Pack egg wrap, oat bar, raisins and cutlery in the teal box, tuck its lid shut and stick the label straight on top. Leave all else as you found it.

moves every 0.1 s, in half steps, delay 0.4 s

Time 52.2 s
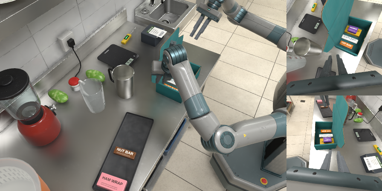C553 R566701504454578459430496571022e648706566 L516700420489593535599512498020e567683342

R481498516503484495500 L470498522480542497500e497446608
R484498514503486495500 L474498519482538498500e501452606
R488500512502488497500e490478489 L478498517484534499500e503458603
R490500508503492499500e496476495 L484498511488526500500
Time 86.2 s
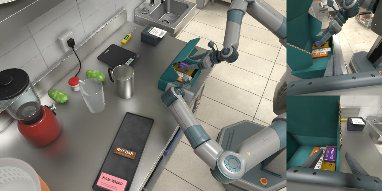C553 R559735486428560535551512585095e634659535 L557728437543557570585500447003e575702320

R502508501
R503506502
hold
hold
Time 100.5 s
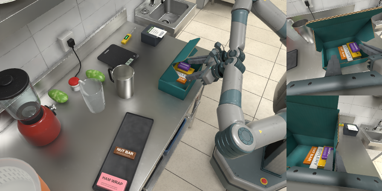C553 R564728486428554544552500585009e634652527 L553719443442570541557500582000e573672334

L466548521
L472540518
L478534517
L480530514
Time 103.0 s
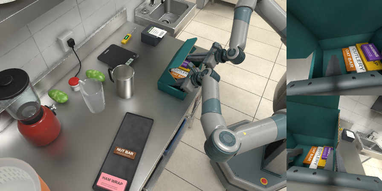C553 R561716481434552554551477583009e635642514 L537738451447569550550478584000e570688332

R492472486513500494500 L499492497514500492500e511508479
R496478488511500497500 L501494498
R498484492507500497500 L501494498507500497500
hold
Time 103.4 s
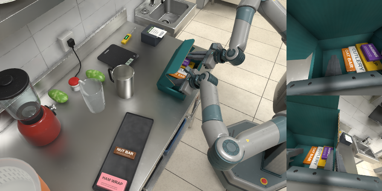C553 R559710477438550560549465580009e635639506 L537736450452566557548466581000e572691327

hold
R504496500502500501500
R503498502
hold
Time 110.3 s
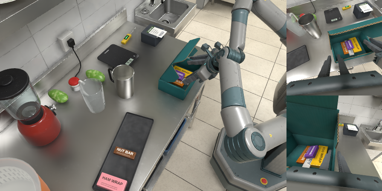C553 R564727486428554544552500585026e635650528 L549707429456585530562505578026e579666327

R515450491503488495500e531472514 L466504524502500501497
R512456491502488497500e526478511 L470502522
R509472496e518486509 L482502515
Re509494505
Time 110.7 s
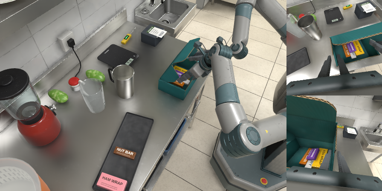C553 R565718485427554542549498587026e641644529 L542708433456585529562505578024e577667331

L498498503
hold
R503498499500500500494 L502498501500500500494
hold
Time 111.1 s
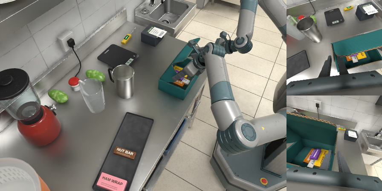C553 R567712484426555538544496590026e645641531 L538709436456585530562505578023e576667333

L504498500500500500494
R503498499500500500494
L504496500499500502497
R503498502500500500495
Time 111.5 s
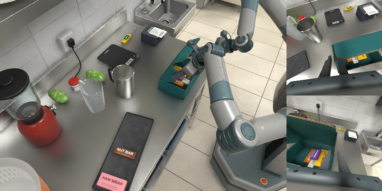C553 R567712484426555538543496590020e645641531 L537709436456585530562505578017e576667333

R503498502 L503496502500500500497
R503498502500500500497 L502498501500500500500
hold
R502498501500500500497
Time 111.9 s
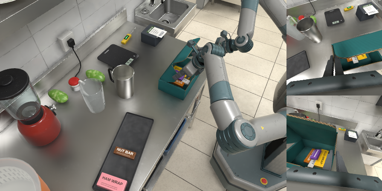C553 R567712483426555538543496590008e645640531 L537709436456585530562505578006e576667333

hold
hold
R503498502500500500504
hold
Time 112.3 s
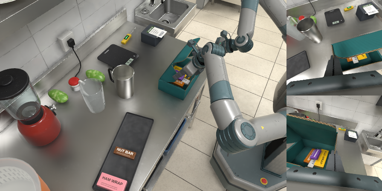C553 R567712484426555538543496590002e645640531 L537709436456585529562505578002e576667333

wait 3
R502498497498508503500 L506498506504492498500
R500498493496516507500 L508498510507484497500
R497500489495522509500 L510500511509480496500
R498502487495522511500 L513502510511478497500
R500504488498520515500 L514504508513480501500
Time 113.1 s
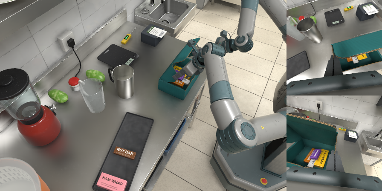C553 R567712484426556538543496590002e645640531 L537709436456585529562505579002e576667333

R502508489500518519500 L515508507516482505500
R505512491505512522500 L515512502516488512500e504512482
R508516491511506523500 L515516498516494517500e506518471
R510518495516500524500 L513520494515500521500
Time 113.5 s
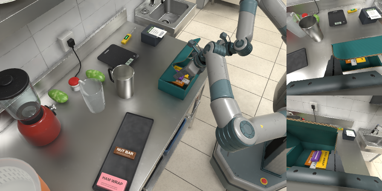C553 R566712482429554545553500585002e641641526 L538709437454584529553500585002e575667335

R512520496519498523500 L513520494512504522500
R513520498520494521500 L511520493510506522500
R512520500519492519500 L510520492507508523500
R511518502518492516500e478516463 L509518494505508522500
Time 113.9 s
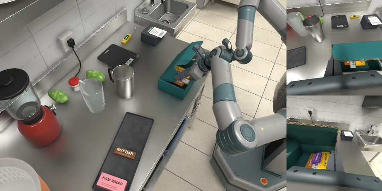C553 R567715480425542551558504581002e635643517 L540712437444576533548496588002e576669331

R510514504517494515500e482514465 L509514494505508519500
R508510502514494511500 L508510495503508514500
R508506502511494509500 L505506496501506510500
hold
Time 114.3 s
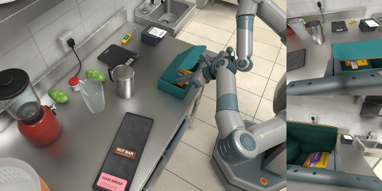C553 R568718480420529552555502584002e631646511 L541716436436566539551499586002e577674325

L504500500501502503500
hold
R502498501
L503498502
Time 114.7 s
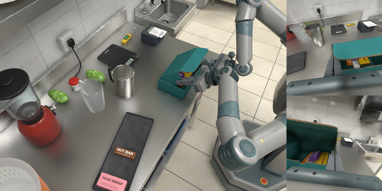C553 R569720480417522551552499585002e630647508 L542718435433560542554501584002e577678323

R502498501
L503498502500500500514
hold
R502498501502500501500
hold
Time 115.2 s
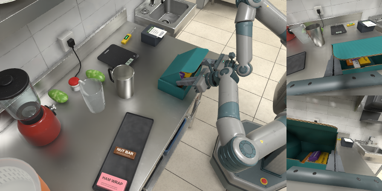C553 R569720480417521551552499586002e630647507 L542718435432560542554501584002e578678322

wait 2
L509490496
L522480488
L537466478500502500500
R504498500 L548456471e526478469
L542450467500510500503
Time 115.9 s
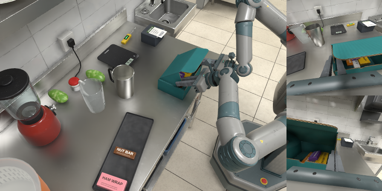C553 R569720480417521551552499586002e629647507 L542718435432560543554501584016e578678323

L522448464500520500500
L500452465500530500500
L489452465500536500500
L483454466500540500500
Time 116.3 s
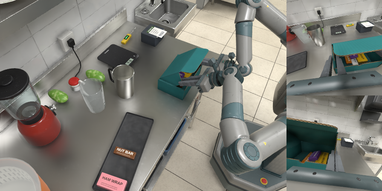C553 R569720480416521551552499586002e629647507 L547713432433560543555501584017e581675318

L483452466500540500500
L483452466502540501504
L483452466502540501500
L485452467502540501507
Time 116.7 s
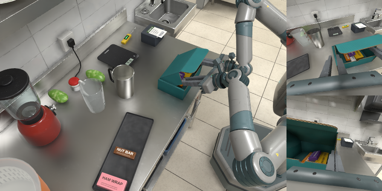C553 R569720480417521551552498586002e629648507 L547706426441560553567501574019e590680305

L485454472502540501500
L485458479502540501510
L485464491502540501500
L486470501502540501512e487494513
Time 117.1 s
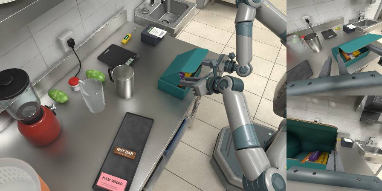C553 R569720480417521551552498586002e629648507 L544698420454560565582501557028e596685298

L487474510502540501500
L486474515502540501512
L486476515502540501500
L486476515502538501511
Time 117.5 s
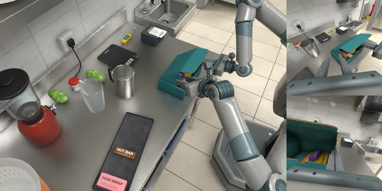C553 R569720480417521551552498586002e629648507 L541692417470559575593500537049e596686298

L486478515503538499500
L486476515502538501512
L484478514502540501500
L485478512502538501509
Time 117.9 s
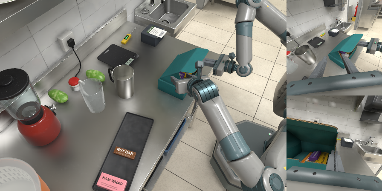C553 R569720480417521551552498586002e629647507 L539689418485559580598500518062e592684301

L488480512500536500500
L492482509500530500504
L495486509500522500500
L497490505500514500500
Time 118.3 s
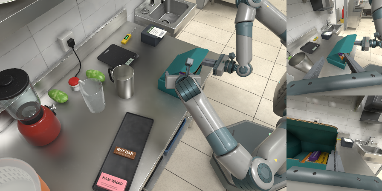C553 R569720480417521551552498586002e629647507 L535685420505558581600500494094e584682311

hold
hold
hold
hold
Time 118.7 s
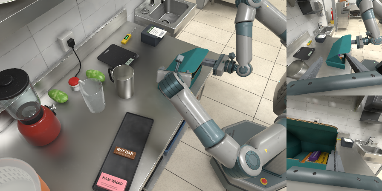C553 R569720480417521551552498586002e629647507 L533683422518558580597500478098e579681319

L515498521
L529498541
L544498569e493490515
L556498588502502501500e489488521
L563498600e487484529
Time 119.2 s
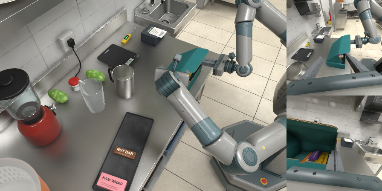C553 R569720480417521551552498586002e629647507 L533682422520558579597500476098e578681320

L567498605
L567498605
L565498601
L559510583500502500500
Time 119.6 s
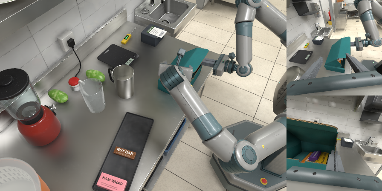C553 R569720480417521551552498586002e629647507 L538682431520558579597500476098e578679322

L551524562
L539542531
L529552511e501518487
L521558496
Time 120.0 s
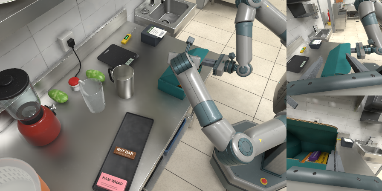C553 R569720480416521551552498586002e629647507 L550683449520557579597500475098e575676329

L515560495
L508560498
L501558503
L493558507
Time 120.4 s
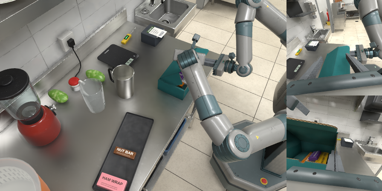C553 R569720480416521551552498586002e629647507 L555688455521558579597500474098e574678329

L485556512
L478552517
L470548522
L467544527
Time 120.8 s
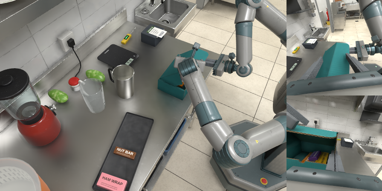C553 R569720480416521551552498586002e629648507 L556699454521557579597500474098e574683326

L463538529501498503489
L467530531
L469520531
L479512522
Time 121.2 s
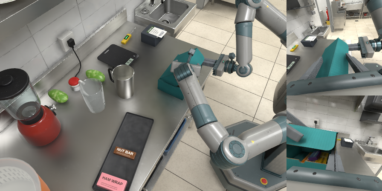C553 R569720480416521551552498586002e629648507 L553707457522557579596499474098e572687329

L489504514499500502500
L496500507
L501498503499498502483
hold
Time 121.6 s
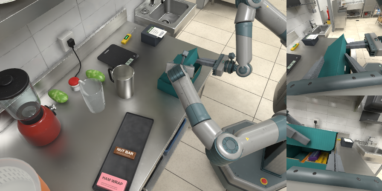C553 R569720481417521552552498585002e629647507 L547712461522557579597500474087e570689333

hold
hold
L502496501
L506492499505500508500
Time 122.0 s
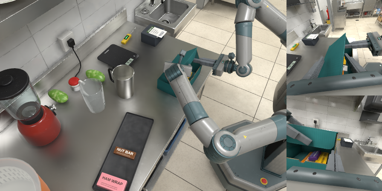C553 R569720481417521552552498585002e629647507 L547712462522557579596500474071e569689334

L510488495509500512496e509496482
L517482492514500520500e515498467
L521476489517498527500e521506454
L524472487519498530500e523510451
L527472486520498529497e524514449
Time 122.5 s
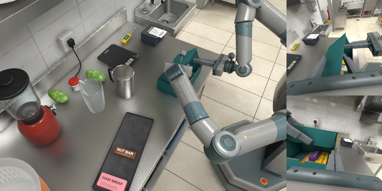C553 R569720481417521552552498585002e629647507 L547712462521557580597502474071e570689332

L527474486518500525500e523512455
L526476488513500517500e518506467
L520480491504500505500
L513486494495500492504
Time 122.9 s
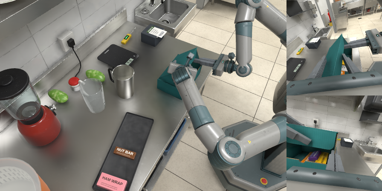C553 R569720480417521552552498585002e629647507 L550709460513552584595517475064e574690325

L508492498489500484500
L507494500485500479500
L506494501488500481500
L507494500491500485500
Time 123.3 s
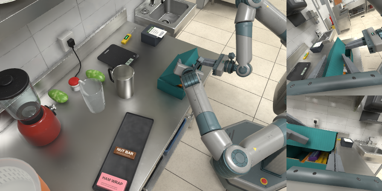C553 R569720480417521552552498585002e629647507 L553706458508547588593527477064e576690321

hold
hold
L503498502498500499500
hold
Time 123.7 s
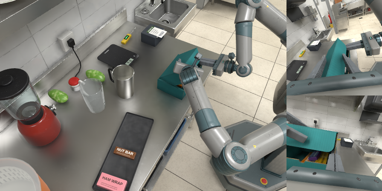C553 R569720480417521552552498585002e629647507 L554705457514552584596515475068e575687324

hold
hold
R503498499499498502511
hold
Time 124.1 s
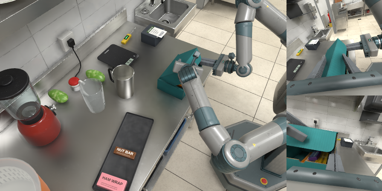C553 R569720480417521552552498585002e629647507 L554705457515553583596512475068e574687324

hold
hold
R511496497
R529490487e504488479
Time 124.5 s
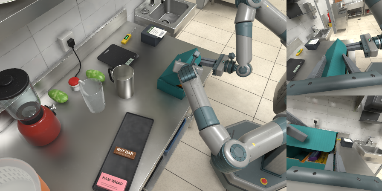C553 R569720480417521551552498585013e629647507 L554705457516554583596511475068e574687324

R550486477e513468452
R565480470e516460439
R573468484e528450458
R575450516e554426481
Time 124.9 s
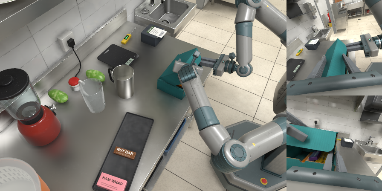C553 R570720480416521551552499586013e629647506 L554705457516554583596511475068e574687324

R556436542505500496500e577414517 L502502501502500504497
R526426553511496490500e589414546 L502506501505500510500
R491436553518492483504e581434566 L503512499509500515496
R466458555525486475500e567456574 L503516499512500519500
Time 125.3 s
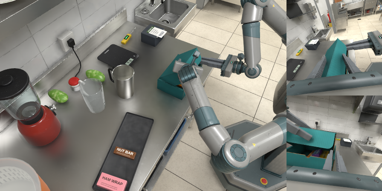C553 R579717476416520550551499586013e632642499 L554705457516553583596512475068e574687324

R455482557529484471503e552476572 L504518498512500522497
R451496561532482471500e544486569 L504518498514500523500
R451500561532482471503e541490563 L505518496514500523500
R452500562533480469500e542490558 L508518495514500523500
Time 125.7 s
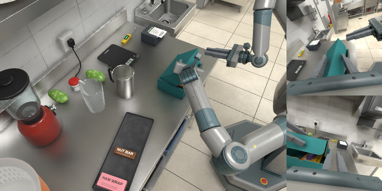C553 R582706485416523549548488587017e647626507 L554707457512551585595519475061e575689322

R452500562532480468500e539492555 L510520495514500523500
R451502564532480468500e531508568 L513522494513500524500
R451500564531482469505e520528585 L513524494512500519503
R453504565532482471500e510546598 L516526493
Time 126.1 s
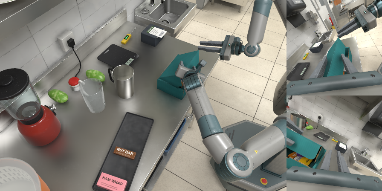C553 R573705495416529545535465587022e654624517 L555710456506545589592532477059e578693317

R453504565533480469500e509546588 L516522493498500499506
R453508565533480469500e507546580 L516518493489500484500
R453510565533480469500e504550573 L516512493480500471505
R453514565532482471500e499554567 L518510494476500466500
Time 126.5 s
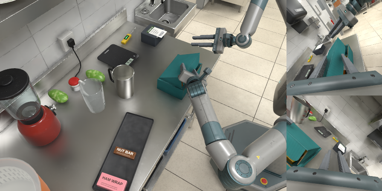C553 R565706505417536542518445582027e659627529 L556713455502539592587544480062e580697313

R453516565532482471503e495554558 L517510496475500464504
R453518565532480471500e491550549 L517512496475500464500
R453522565533480469500e488548539 L514514497477500465500
R453526565533480469500e484550534 L513518498479500469500
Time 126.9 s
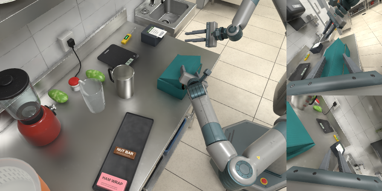C553 R557708515420543541498429571027e660634542 L558716454506545589592532477072e580695314

R453528565533482469500e480542521 L510524499482500475500
R454530563532482471500e479544520 L507530500486500480500
R458528561529482471500e476540513 L506526499490500487500
R464524555527484475500e477540514 L503518499
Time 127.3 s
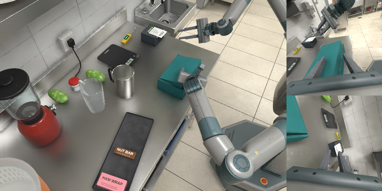C553 R549711526424550541478420556030e659642549 L560718453516554583596511475076e577693318

R470518545523486479500e480538514
R479512534517490484500e483536513
R486508522511494490500e487528510
hold
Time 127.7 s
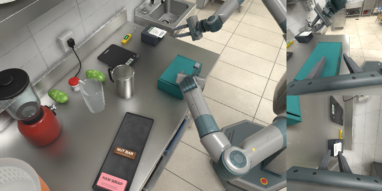C553 R541716535428555543460417539030e656648551 L561722453521557579597501474076e576693320

hold
hold
hold
hold
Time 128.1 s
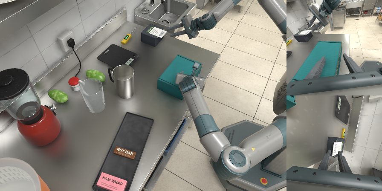C553 R538719540431557544452418530030e654652553 L561723453521558579597500474076e576693320

hold
R503498499
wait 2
R491506506 L498480492
R480516514 L491462480500500500508
R469528521 L477444453
R464532525500498500500 L467438428500500500511
R463528526 L455442402
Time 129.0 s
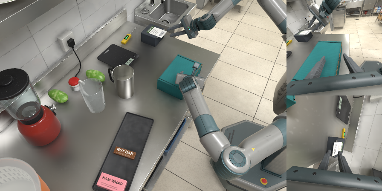C553 R538719540430557544452418530030e653652553 L561723453521558579597500474076e576693320

R464520525 L451448388500500500511e534498453
R470514522 L448456379e537498452
R475508518500500500491 L449458377500502500511
R485498512 L449458377
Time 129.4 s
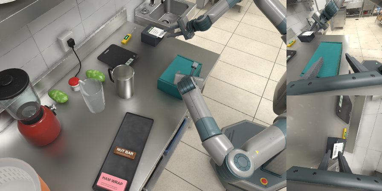C553 R532723543430557544451418530030e650657553 L556714443521558579597500474095e579692315

R493488507500500500494 L451458381500500500508
R498480503 L455462390
R498480503 L461468408500500500503
R502486501 L470476430
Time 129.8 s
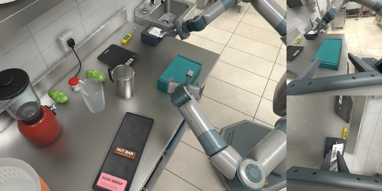C553 R527726546431557544451418530021e648660552 L547707423521557579597500474117e585692307

Re499494494 L479482450
L490488470497500501500
hold
hold
